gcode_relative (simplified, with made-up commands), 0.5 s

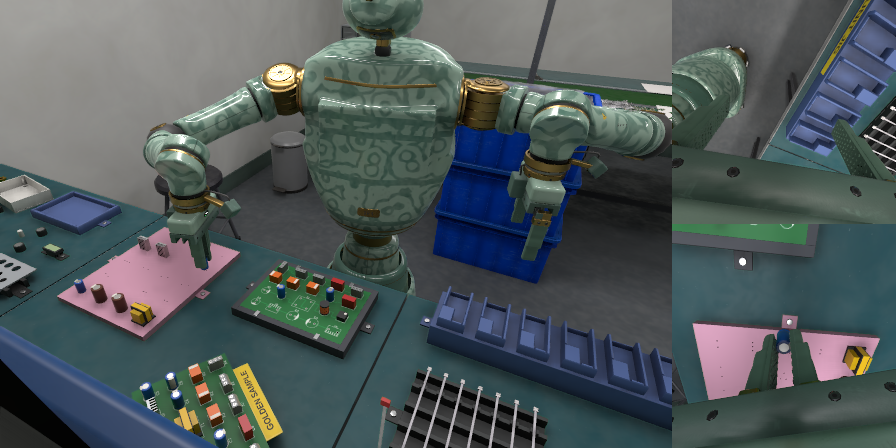R 503 -283 81, 0 0 -100, 100 8 0, 15. L 405 311 171, -1 0 -100, 100 1 -1, 110. Base. Camera 1070 102 574, -82 -17 -54, -21 98 2

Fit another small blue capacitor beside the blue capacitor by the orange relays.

T1 G91 G1 X-8.8 Y70.5 Z-8.7 A-0.1 B0.1 C42.2 S9.6
